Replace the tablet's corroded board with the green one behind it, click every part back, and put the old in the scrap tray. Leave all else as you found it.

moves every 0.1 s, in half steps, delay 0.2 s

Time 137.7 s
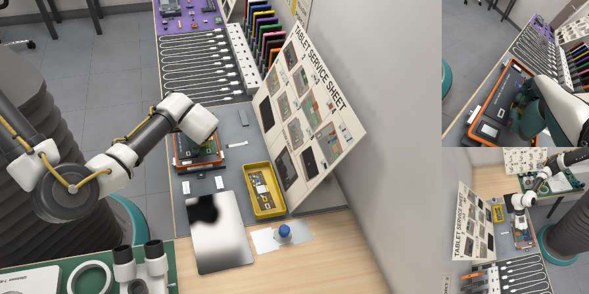C550 R478690408500600500484500599005t518532606i518562608m507544570r490541562l478541556e430625328

R579488514r500500502
R576496514499498499500
R566508513499498499500r500500502l501500501
R545518510
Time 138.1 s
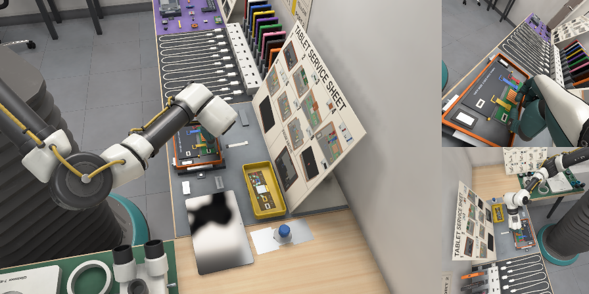C550 R490686410500600500483500599006t518532606i518563608m506543574r490541564l478541558e436626336

R522524506500498500500l501499501
R504520501
hold
Rl500499501
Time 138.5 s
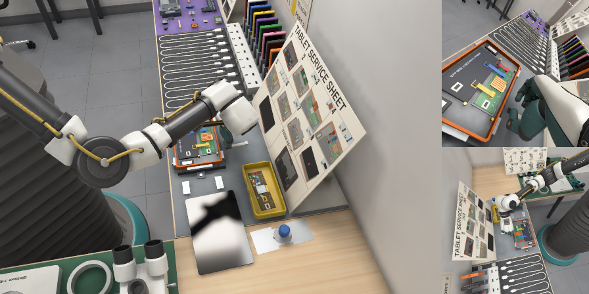C550 R500690412500600500482500598007t518531606i518563608m506543574r490541566l478540559e439630349

hold
hold
R503510500
R506522502500498500500
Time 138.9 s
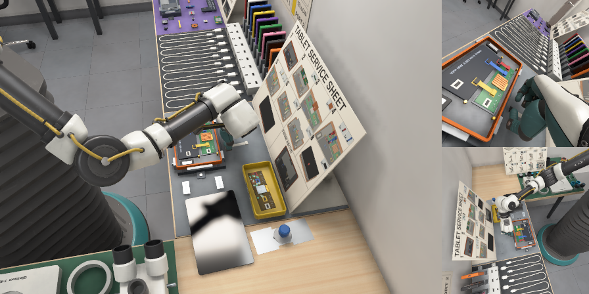C550 R500692412500600500481500598007t518531606i518563608m506543574r490540566l478539560e439630350

R504526504500496500500
R501522501
R500512500
hold
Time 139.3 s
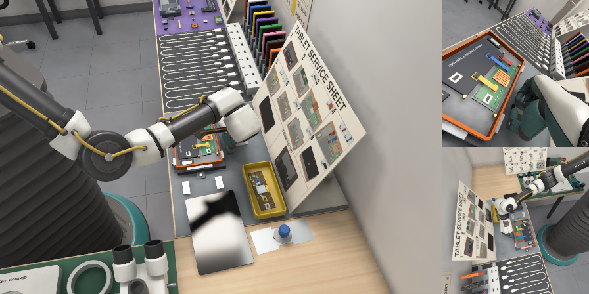C550 R501696412500600500480500598007t518531606i518563608m506543574r490541566l478539560e439631354

hold
Rt500505500i501495500
hold
hold
Ri500495500
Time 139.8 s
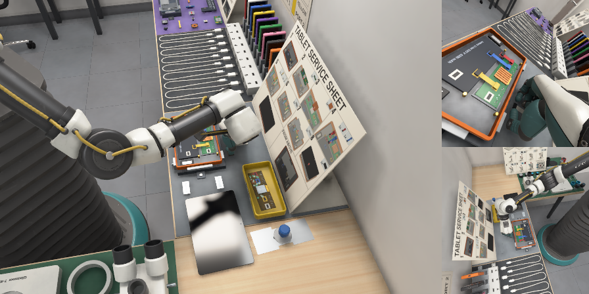C550 R502698412500600500480500598007t518531606i518563608m506543574r490541566l478539560e439632356

Rt500498500i500499500
Rt500500498i500497498m500500499r500500498l501500498
Rt501502497i501497497m501500497r500500497
R497494500t501504498i501495498l501501497
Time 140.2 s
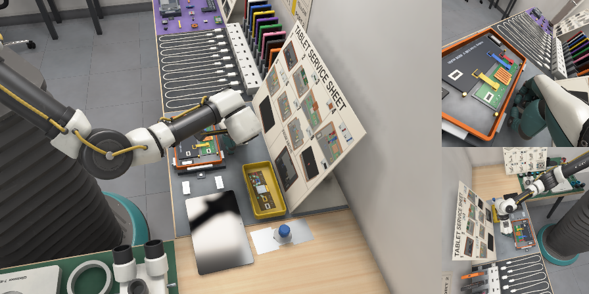C550 R502697412500600500480500598001t518535607i519558608m506543574r490541566l478539560e439632356

R497486500m500500497r500500497l501501497
R497476500t500504499m500500497r500500497
R496466499t500505498m500500497l500500498
R486454495m500500497r500500497l500500498
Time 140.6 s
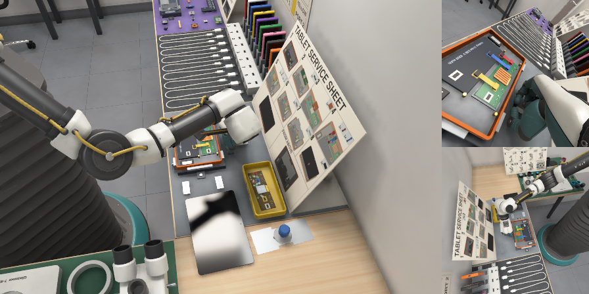C550 R502696412500600500480500598001t518534606i519557608m506543570r490540563l479540556e439631355

R472448489
R445458481500502500500m500500497r500501497l500501498
R420476472
R407488469m500500497r500501497l500501498
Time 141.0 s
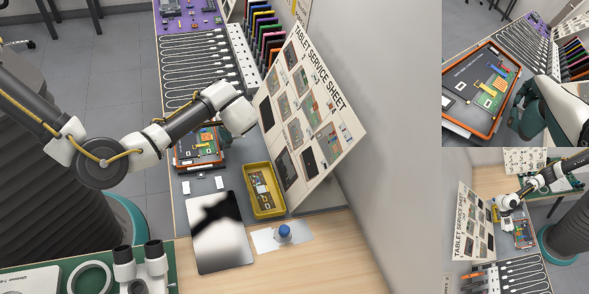C550 R498688410500600500480500598001t518534606i519557608m506544567r490540560l479540554e439629347

R412494470
R423498475501502501500
R439502481m500501499r500501499l500501499
R458508487
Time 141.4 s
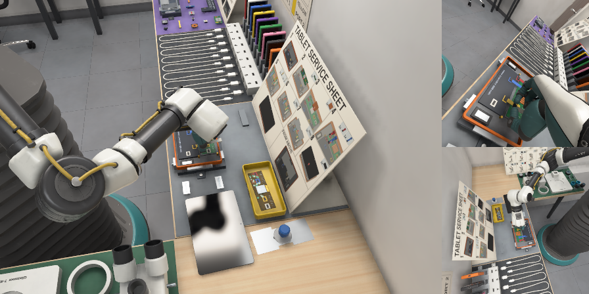C550 R480686404501600500481500598001t518534606i519557608m506544564r490541557l478541552e435619327

R475512492
R489508498
hold
R499498501
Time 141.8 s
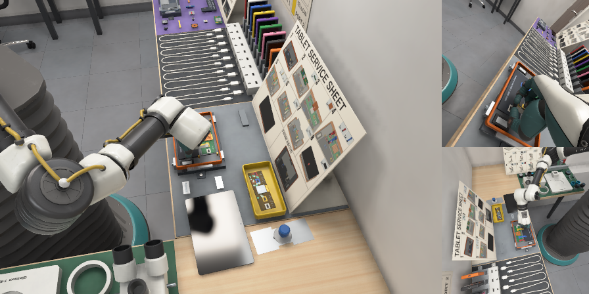C550 R473688401500600500482500598001t518534606i519557608m506544563r490542556l478542551e434612319

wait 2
R501506501500502500500
R504516504
R503518505500504500500
R502514507t500504498i500497498r500501500
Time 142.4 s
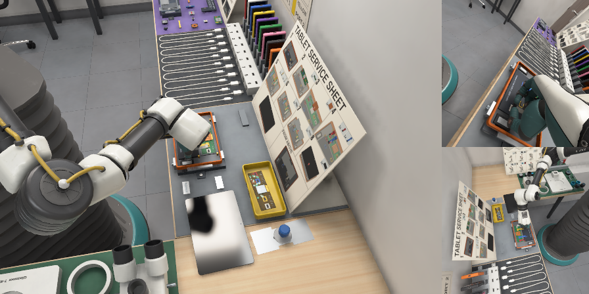C550 R473689401500600500482500598001t518534606i519557608m506544563r490542556l478542551e433613319

Rt500501499i500499499
Rt500499500i500501500r500499500
R499498501t500497500i500503500r500499500
hold
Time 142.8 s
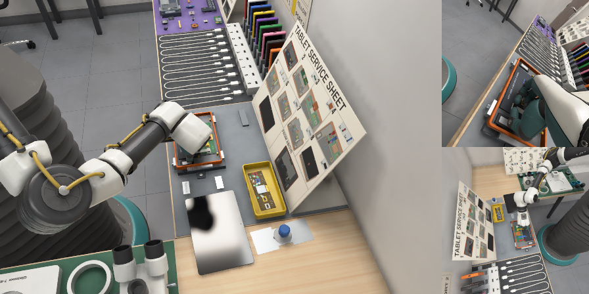C550 R474692402500600501484499599001t518534606i519557608m506544563r490543556l478542551e430619321

Rt500499500i500504500m500499504r500499502l500499501
Rm500499507r500499506l501498505
Ri499501500m500499507l500499503
Rm500500506l501498506
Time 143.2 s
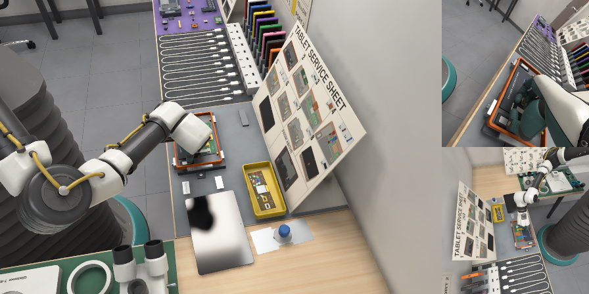C550 R474692402500600501484499599006t518531606i519560608m506544564r490542557l478542551e430619321

Rm500500504r500500502
Rr500500502
Rm500500502r500500502l500500502
R501488501r500500502
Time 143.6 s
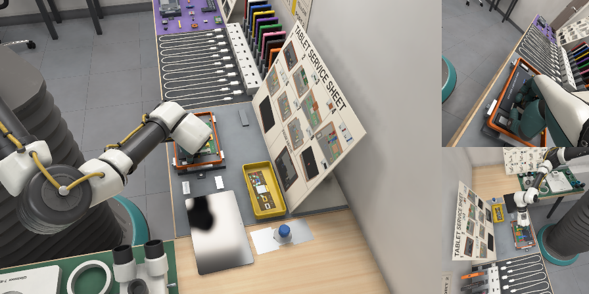C550 R474692402500600501484499599005t518532606i518561608m506543572r490541562l479539557e430619321

R506474500r500500502
R508470499499516499500
R508480499497544500500
R504490501500564500500t500505500i501495500
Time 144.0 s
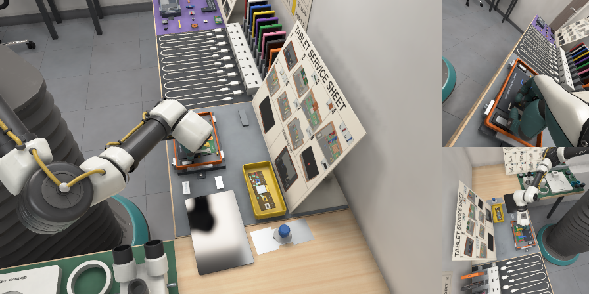C550 R475689402500600500485500599005t518532606i518561608m507543574r490541565l479539559e432617321

R506492502501572499500
R506492502501572499500i501495500
R509494502500574500500i500495500
R509496502500574500500t500501500i500495500
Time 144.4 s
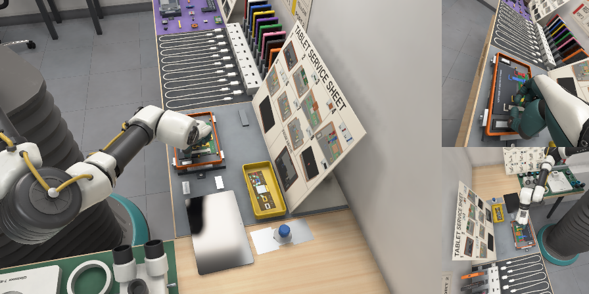C550 R476687402500600500528500596000t518536606i519557608m507543574r490541566l479539559e429614316

R510498504499574499500t500496500i500495500
R510498504499574499500t500504497i501494497m500500499r500500499
R509498502499574499500t500503500i500498500m500500501r500500501
R510498501499574499500t500503500
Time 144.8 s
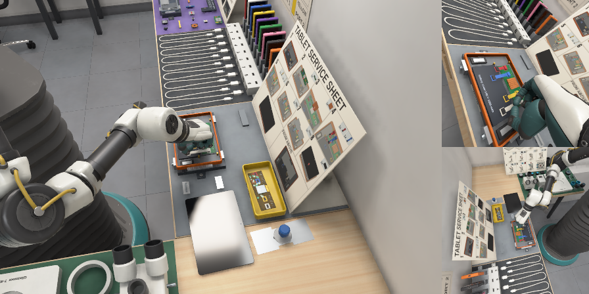C550 R478687402500600500572500570000t518536606i519552608m507543574r490541566l479539559e417626318

R510500501499574499500t500503501
R509500502499558499500t500504501
R503498503497532500500t500505500
Rt501502499i501497498m500501498r500500498l500500499
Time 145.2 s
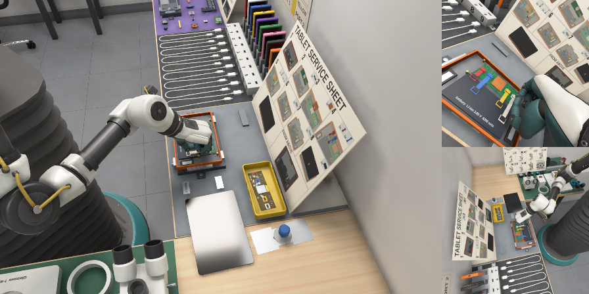C550 R480687402500600501597500525000t517539606i519551608m507543575r490541566l479539559e405641332

Rt501502498m500500497r500500497l500500498
Rm500500497l501500497
R499500507m500500497r500500497
R498502533m500500497r500500497l500501498
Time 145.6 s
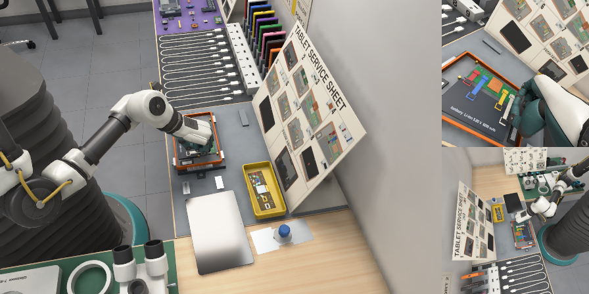C550 R481687402500600499598500517000t518540607i520551608m507543572r490541564l478539558e403644338

R495504563
R491502588i500498498m500500498r499501498l500501499
R489502597501498499500t500501498
R490502593
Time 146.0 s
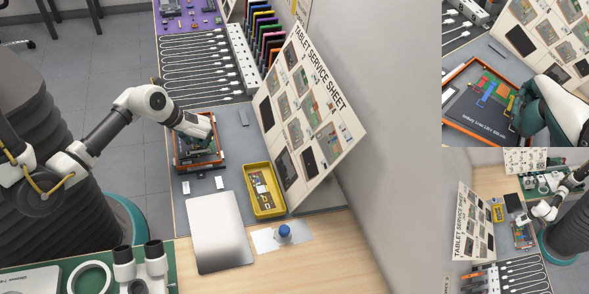C550 R480688410500600499598500518000t518540606i520551608m507543569r491541561l478540555e400649346

R493504577t500501499
R497510546
R497516516
R497522500
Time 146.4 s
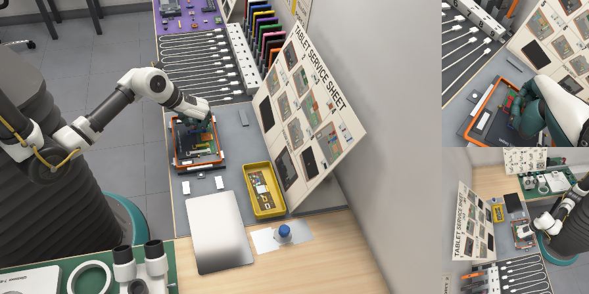C550 R479689427500600500598500518000t517539606i519551607m507544568r490541561l479540555e395653369

R499522499
R499514499
R497510500t502511494i502491494
R497492500t503520487i504483487m500500499r500500499l500500499
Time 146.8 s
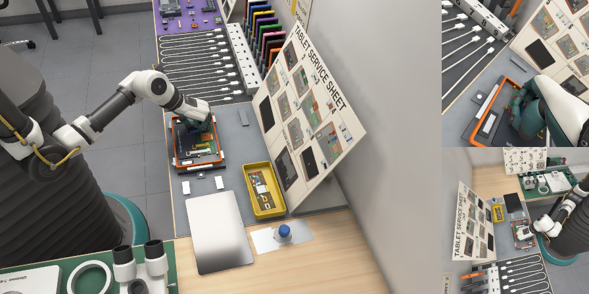C550 R479692428501600500598499518000t517539605i519551607m507544568r490541561l479540555e394653371

R497476497t505526482i506478482m500500497r500501498l500500498
R494474479r500501497l500501498
R489484461m500500497l500501498
R489502467m500501498r500501498l500501498
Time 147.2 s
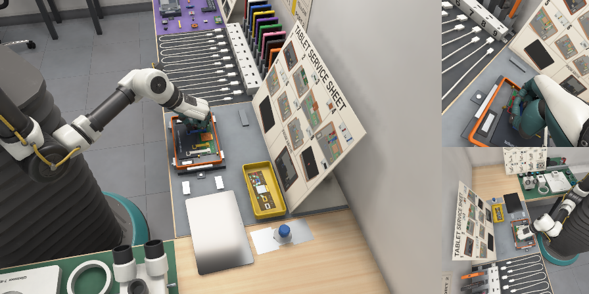C550 R479690427501600500598499518000t517541606i519550607m507544567r490542559l478541554e394654371

R494512486t504523482i505479482m500501498r500501498
R499520499t504522483i505479483
R499522501
R499514501t503518486i504483486m500501497r500501498l500501498
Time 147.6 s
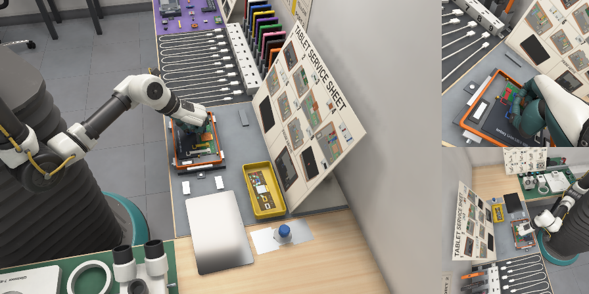C550 R477691422500600500598500518000t517541606i519550607m507545564r490543557l478542552e393653365

R497508500t504522482i505480482m500501498l500501499
R499492501t505524481i506478481m500500499r500500499
R500474497l501499500
R507472474
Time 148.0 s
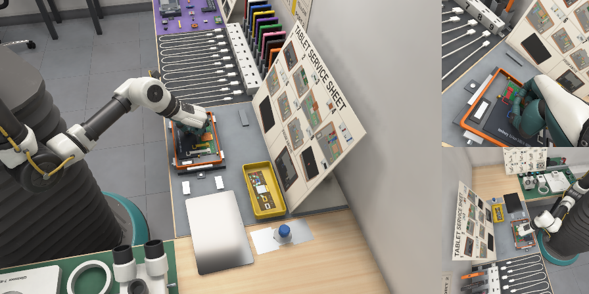C550 R477692422501600501598499518000t517541606i520550607m507545562r490544555l478543550e393653364

R514484448t504521485i505481485m500500501r500500501l501499501
R516494434t504520485i505482485m500500502
R516496437r500500501
R510504461r500500501l500500501
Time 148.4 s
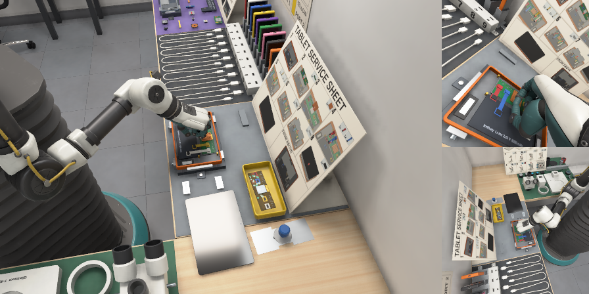C550 R479689415501600500598499518000t517541606i519550607m507545562r490543556l478542551e396652358

R503514487t504522484i505480484
R499522501t503518486i504483486m500501498r499501498l500501499
R497522503t503514490i504487490m500501497l500501498
R499514501t502510493i502491493
